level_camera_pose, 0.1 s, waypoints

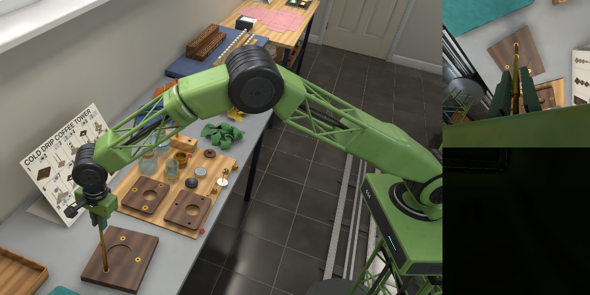R -260 936 746, 0 100 0, -91 0 42, 17. Base. Camera 1189, 7 63 78, 99 -10 0
R435734437500600500409500542017 B500500500

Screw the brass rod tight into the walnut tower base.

R435734437500600500403500523017
